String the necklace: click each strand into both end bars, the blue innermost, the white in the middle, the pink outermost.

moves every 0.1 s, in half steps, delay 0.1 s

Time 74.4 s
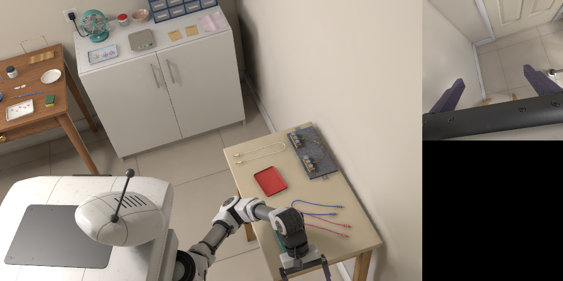C548 R520846396519582447403508477110e466858478

hold
B500501500
B499504500
B498509500
B497514500
B496519500
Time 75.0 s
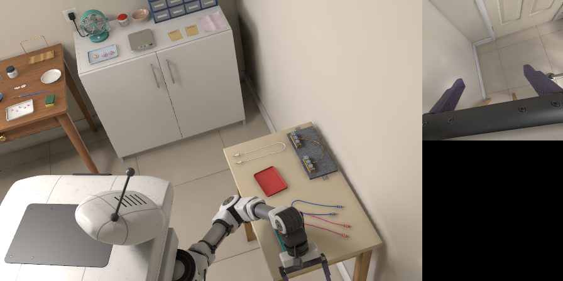C548 R520846398519582447403508477110e465858480

B495523500
B494527500
B493530500
B492533500
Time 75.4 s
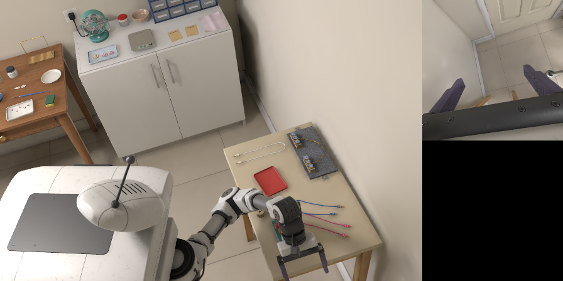C548 R519846407519582447403508477110e465858489

B492536500
B492538500
B491540500
B490542500
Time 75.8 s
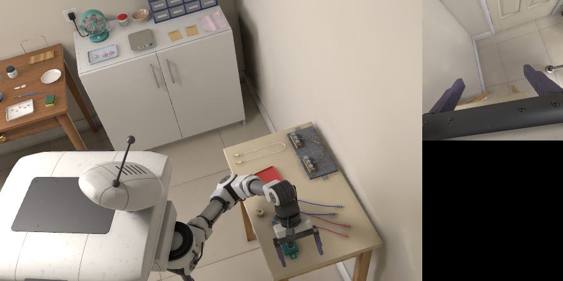C548 R518846423519582447403508477110e463858505

B490543500
B491544500
B491544500
B490544500
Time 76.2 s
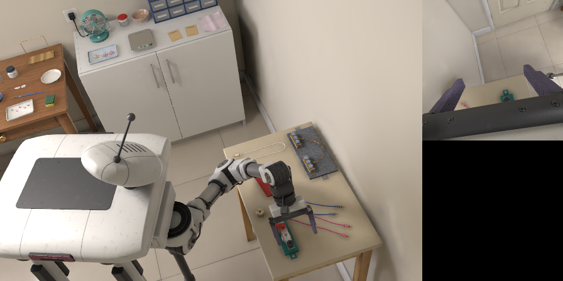C548 R516846442519582447403508477110e461858524

B490542500
B491541500
B491539500
B492537500
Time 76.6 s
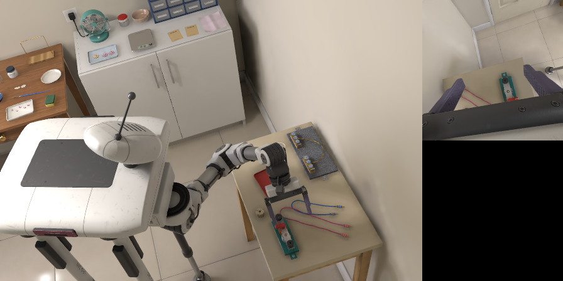C548 R514846461519582447403508477110e459858543

B492534500
B493531500
B494528500
B495524500
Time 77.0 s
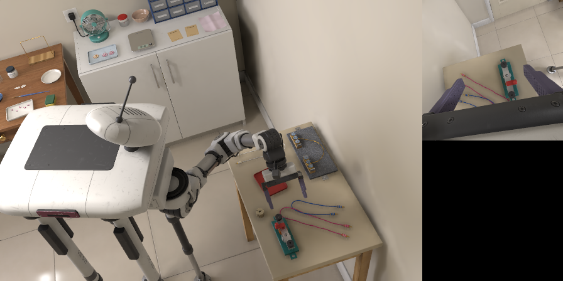C548 R513846476519582447403508477110e458858558

B496520500
B496516500
B497511500
B498506500
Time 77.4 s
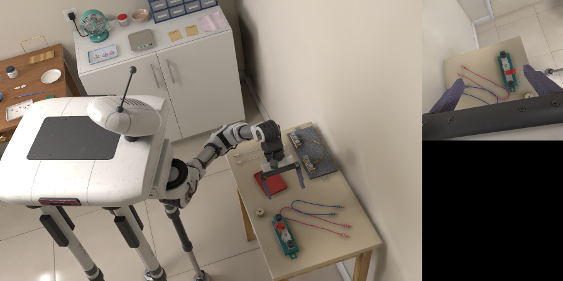C548 R512846486519582447403508477110e457858567

hold
hold
hold
hold
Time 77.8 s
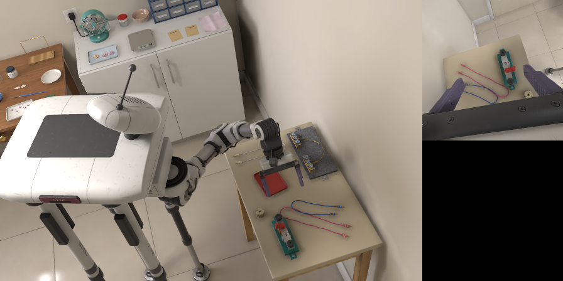C548 R512846487519582447403508477110e457858569

hold
R500500498
R496498492496502502500
R491494482490502504500e496502502
R485490472484504507500e494500504
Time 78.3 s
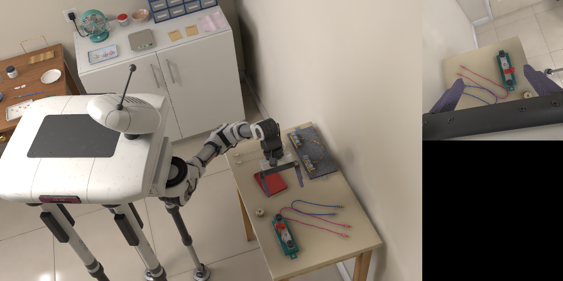C548 R511846486518581445403506478110e457859568

R479486463478506509500e492502504
R472480453470506513500e492506502
R466472445465506517500e490506502
R460462441461506521500e490506504
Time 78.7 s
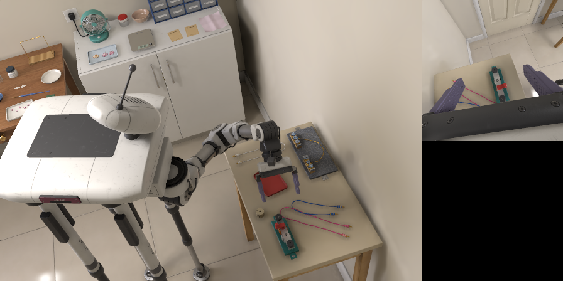C548 R506842477509571430402495481110e455859569

R458448441455506525500e488506504
R458436441449504532500e486508504
R460424447443502538500e482510505
R467412455441500546500e484512505
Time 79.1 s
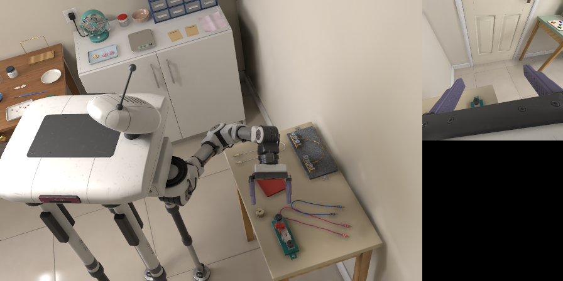C548 R497830464495543410405470491110e453860570

R477400467440498552500e484512505
R491394480438496558500e482512505
R514394496436492566500e480512505
R538400509438490576500e482510505
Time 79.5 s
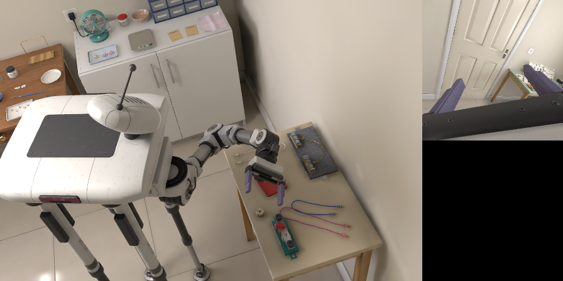C548 R493809458489496401425435511110e450861571

R567414518443488586500e488500504
R595438519451486594500e494488506
R621470514459486601500e504472506
R640502508467484607500e514454506
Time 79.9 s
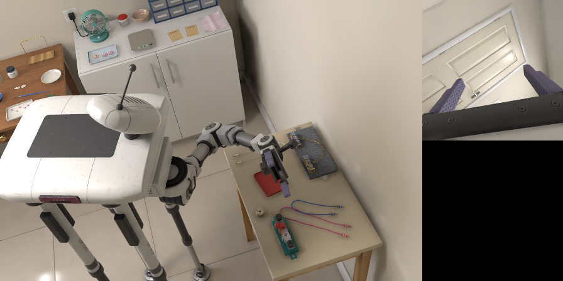C548 R509793461514459410475411537110e447860573

R648536503474482611500e520440505
R646568503478478611500
R638596510481472609500
R621618518485468607500e524430495
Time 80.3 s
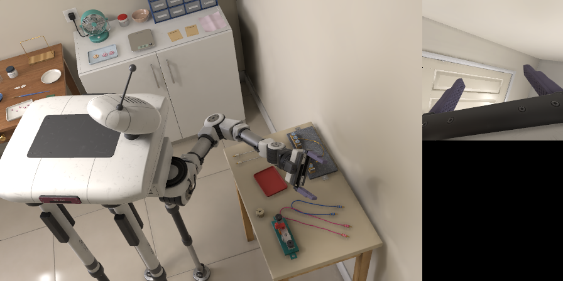C548 R540802462556471423539427556110e451848574

R597634529489464602500e522428493
R571642538493460596500
R550640548497456590500e518432489
R526634555499454582500e516434487
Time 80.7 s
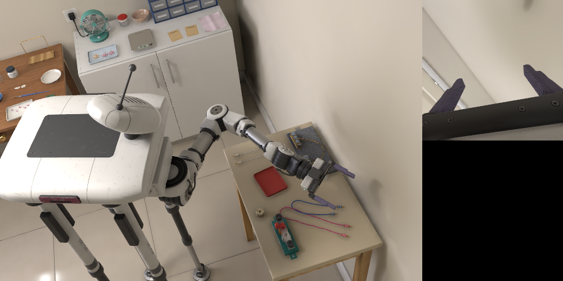C548 R559831469580517442560471575110e456835572

R504624560502454574500e514436486
R488610562506454566500e513440484
R476594561508456560500e512448486
R468576559508460552500e511456484
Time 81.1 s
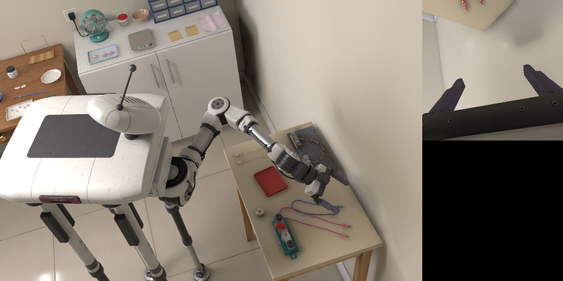C548 R559857482574560470539498592110e459822570

R464560553509464544500e508458486
R463548547509468538500e508466486
R465536539509474530500e506472488
R471526531507478524500e506478490
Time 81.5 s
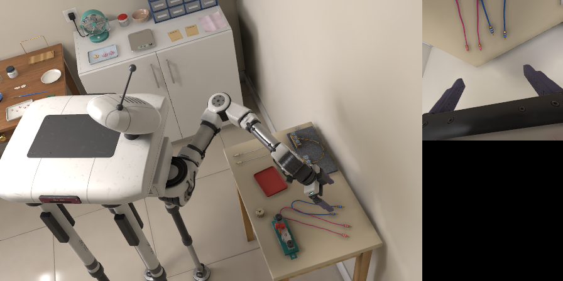C548 R552869493557582491514501599110e460814567

R479516523505484516500e504484492
R488508512504492510500
R494504506502496504500
hold
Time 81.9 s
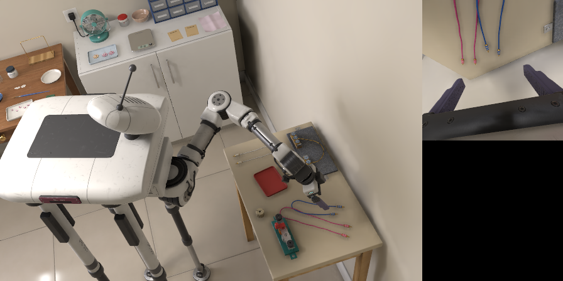C548 R548873497548588499505499600110e461810565

hold
hold
R500518498500500500460
R500536496500500500460
R502556492500502502460
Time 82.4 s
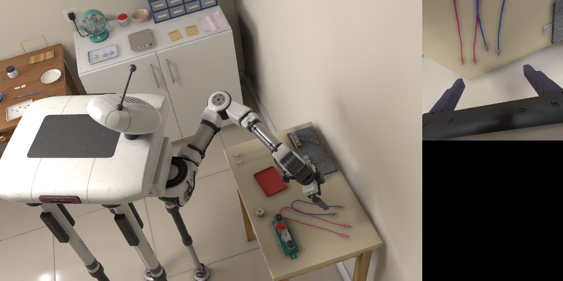C548 R548874497548587499504499600110e461811565

R506568492e520532497
R510576492e522536495
R512574494498500498460e520540495
R512564496498500498460
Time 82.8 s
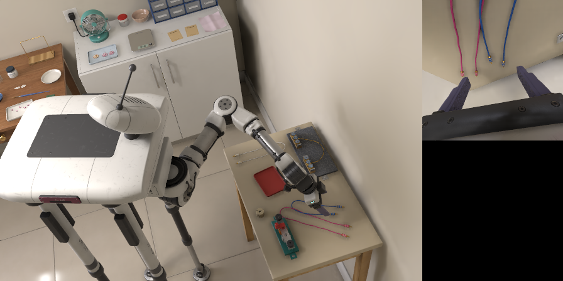C548 R549888495548588499505498600080e466818564

R514548498
R512532498
R508520498
R504508500
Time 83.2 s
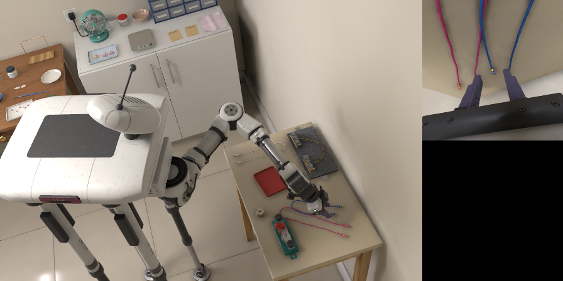C548 R551899494548588498505499600040e469825564

hold
hold
R502502500498502500482
R504506500
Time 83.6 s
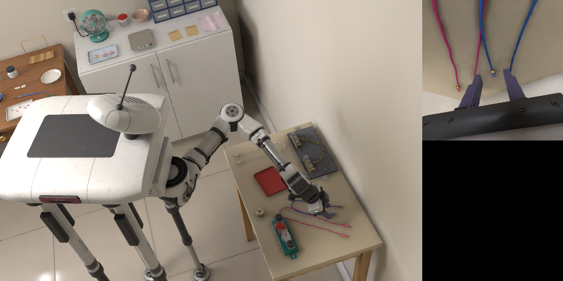C548 R552900494548588498505500600040e469826563

R506506500500502500500
R506506500
R506508500500502500500
R506508500
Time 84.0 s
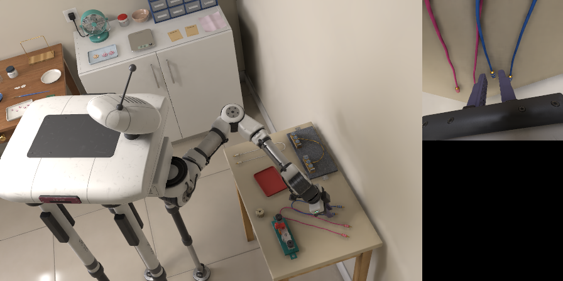C548 R553901494548588497506500600022e469827563

R506508500500502500500
R506508500
R506508500
R506508500
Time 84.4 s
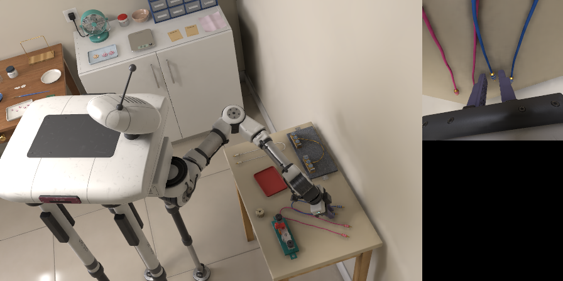C548 R555903494548588496507500600022e470829563

R504508500
R500500500
hold
hold
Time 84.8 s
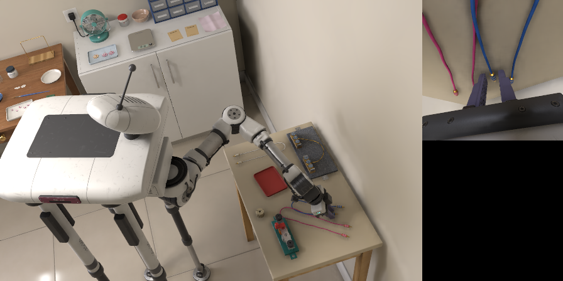C548 R555904494548588496507500600022e470829563

hold
hold
hold
R500500500500500500478
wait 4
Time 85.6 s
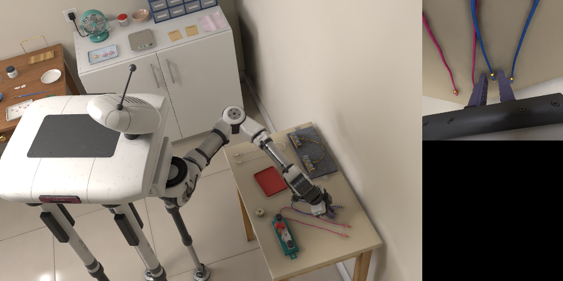C548 R555904494548588496507500600012e470829563

hold
R498498500
R496486500
R494470500
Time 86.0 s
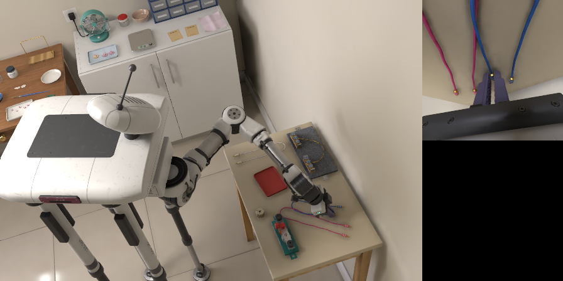C548 R555903494548588496507500600008e470829563

R490446498500498502500
R488426498e488454502
R486406500500496500500e484442501
R488392500500494500500e482438499
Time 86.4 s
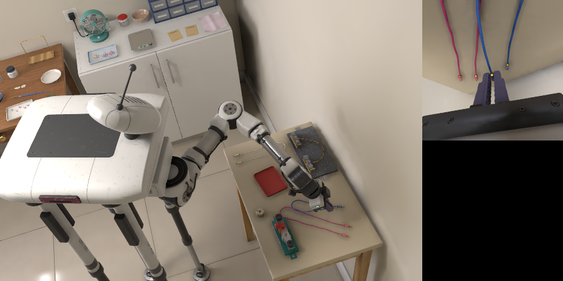C548 R552890494548588497506500600008e468823564

R490386500e482438495
R490384500502496500500e480436493
R492384502502494498500e480448495
R492386502500494498500e488480500
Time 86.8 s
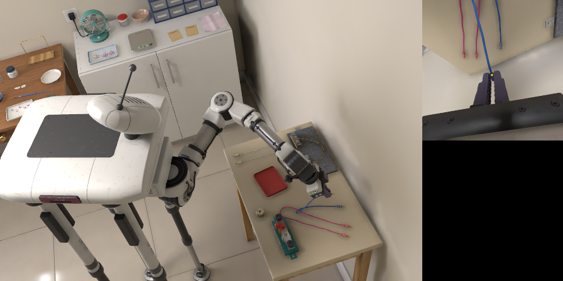C548 R550865494548588500502499600008e464809563

R492386504500496496500e490490502
R494386506500496494500e496498502
R492386508500494492500e494486498
R492386508500494490500e498488496
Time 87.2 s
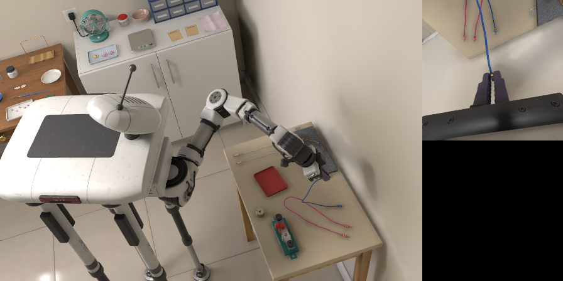C548 R548840495551586501499500600008e461806563

R490386510500496490500e500490496
R491388516500496490500e492478494
R487388522502494488500e484466495
R481392529504494488500e492482496
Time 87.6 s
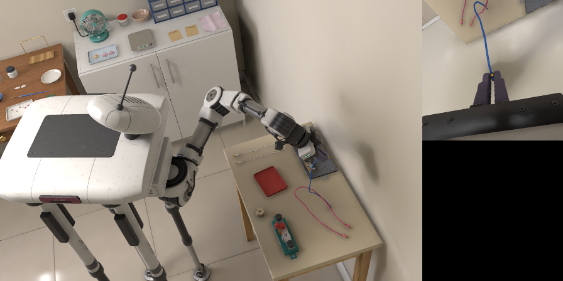C548 R546816499558582503495500600008e460802562

R475408547506494492500e486492504
R472434563506492496500e468490513
R465476579508492498500e449500528
R459518587510492502500e435514540
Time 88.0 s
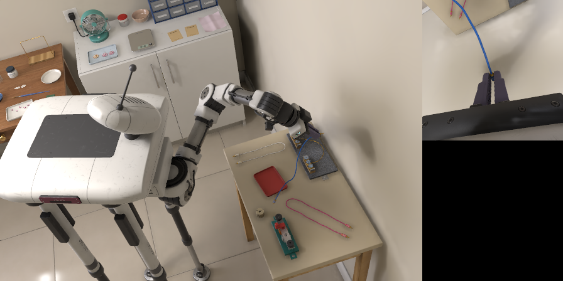C548 R540798509562578509490497599008e456799563

R461552589510492506500e429522542
R465572583508492510500e435530538
R466582577504492512500
R468586571502492512500
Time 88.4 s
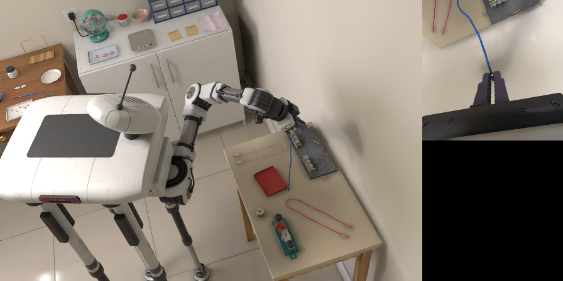C548 R532810528558580518485489598008e441804572

R468588569500494512500e449554530
R468590567500494512500e447552526
R470592563498494510500e447558524
R472594561496496508500e449566520
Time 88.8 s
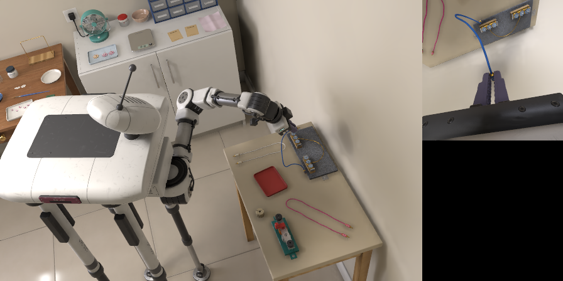C548 R525829543550584520481488597008e430815578

R472596559494496508500e446566516
R474596557494496506500e444568512
R474596557494496504500
R476598555492496502500
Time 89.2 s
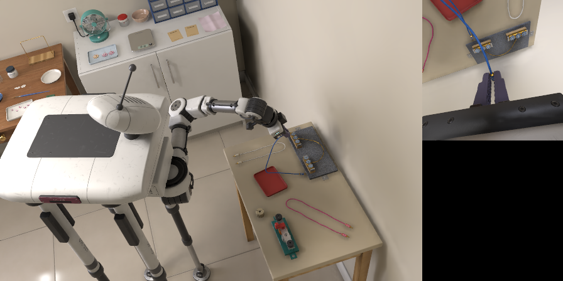C548 R519850555545587518479491597008e419830582

R478600555492496500500
R480600553494496500500
R484602551494496498500
R490602550
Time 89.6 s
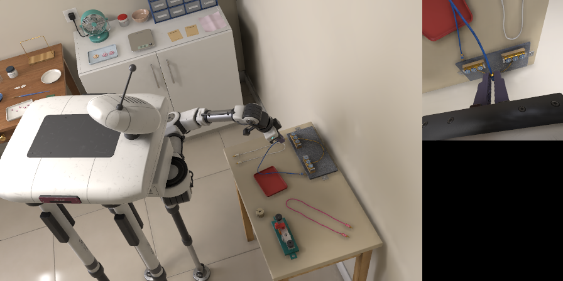C548 R514872567545588515476496597008e407847581

R499596546496498498500
R511586542496496498500
R523566531e506532492
R529544523500498498500e516514497
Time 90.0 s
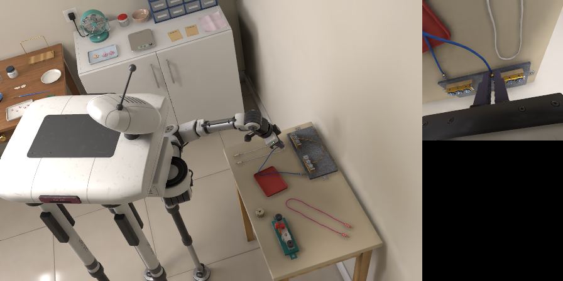C548 R515892577546588512474500597008e402862578

R526522513
R520510507
R512504504
hold
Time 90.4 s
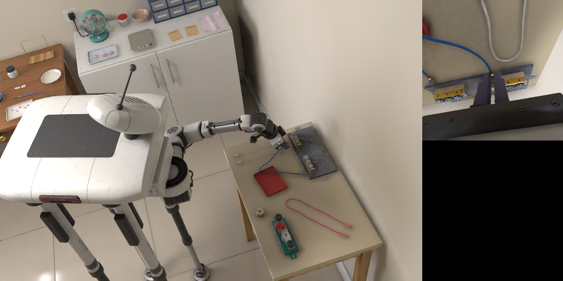C548 R521897579546588513473500596008e405864577

hold
R500498498
hold
hold
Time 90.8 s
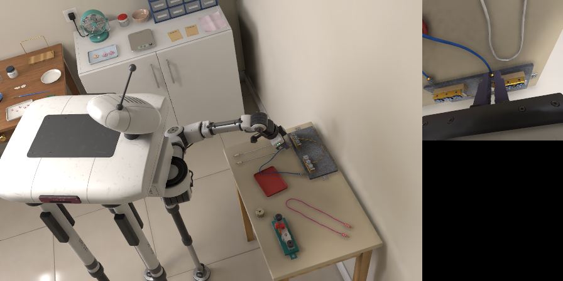C548 R521896579546588513473500596008e406864577

R506500504
R512500506
R514500508
R512500508
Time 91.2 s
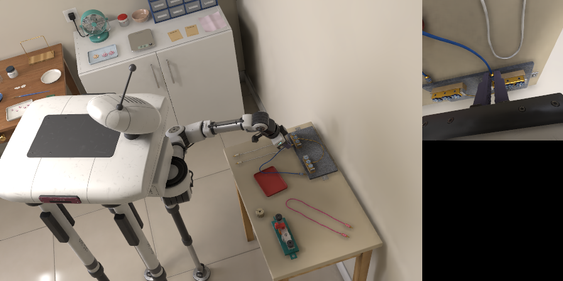C548 R523896580546588513473500596008e407864578

R510500506
R508500502502500500500
R508500502
R506500502
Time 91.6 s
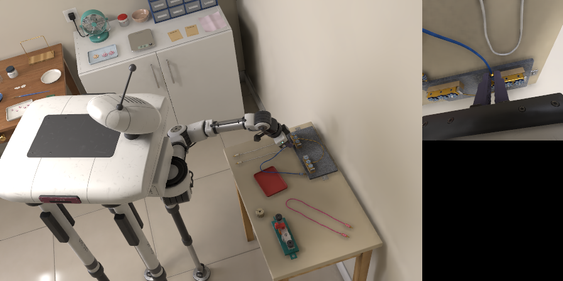C548 R525897581546588513473499596008e409863578

R508500502
R508500504500500498500
hold
R506500502
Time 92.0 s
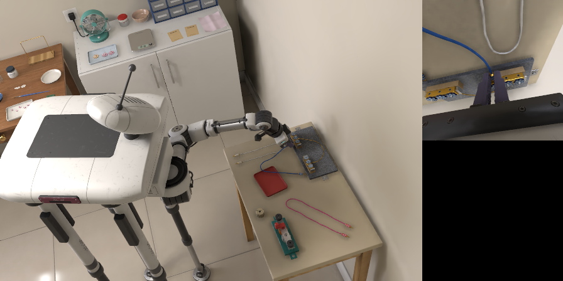C548 R525897581546588513473500596008e411863578

hold
hold
R508500502
R512500504
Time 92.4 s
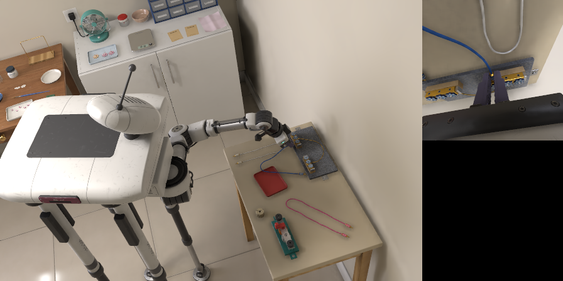C548 R525897581546588513473500596008e411863578

R514500504
R516500503
hold
hold
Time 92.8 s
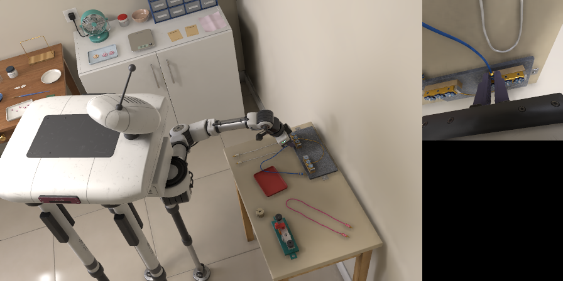C548 R527897582545588513473499596008e412863578

R504500500
R496500498
hold
hold
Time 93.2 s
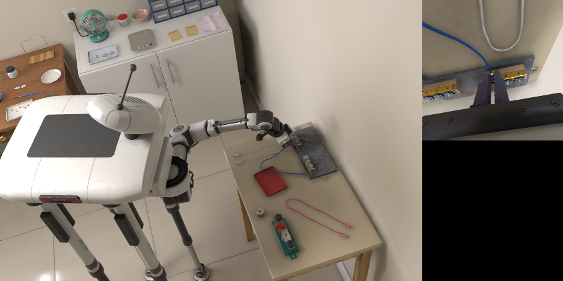C548 R527897582547587514473499596008e412863578

hold
R502500500
R506500502
hold
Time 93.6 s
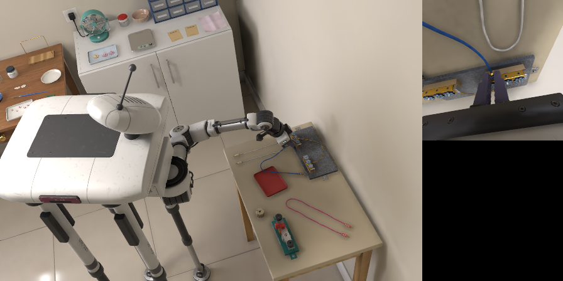C548 R527897582546588513473500596008e412864578

R506500502
R502500500
R498500500
hold
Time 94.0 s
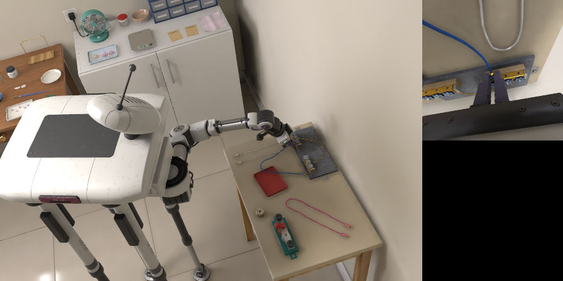C548 R527897582546588513473500596008e412863578

hold
R498500500500500500510
R498500500500500500506
hold
hold
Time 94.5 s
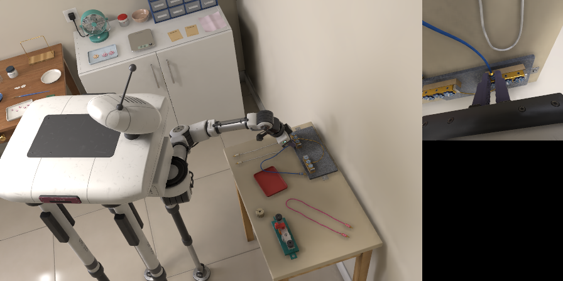C548 R527897582547587513473500596017e412864578

R498492498
R490480494e494484504
R484470487500502502526
R479464473502506504500
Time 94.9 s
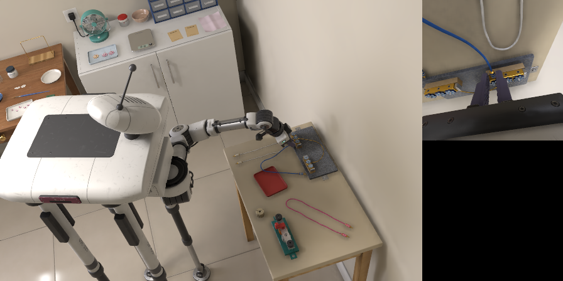C548 R526895581547587513473500596014e411862578

R482468453508512506500
R488480426514518508500
R497494410512522508500e522484505
R503508404506526504500e524490503
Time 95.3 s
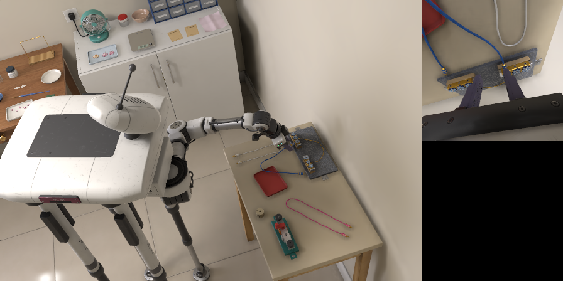C548 R522888571544588515482493598040e411858579

R509522410498528502500
R515532419488528498500
R520538437484524497500
R519538461488520496500
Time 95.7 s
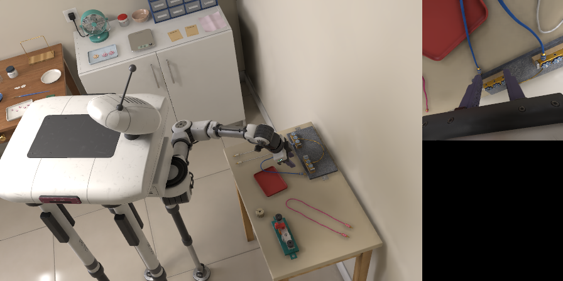C548 R524892552545589505501493600040e415860579

R517532477492514498500
R514524490
R508514498
R502506500
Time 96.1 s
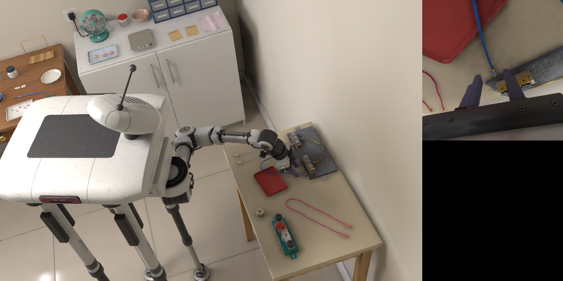C548 R528899546547588495512500599040e417866577

hold
hold
R500500500500500500482
R502504500
R506506500
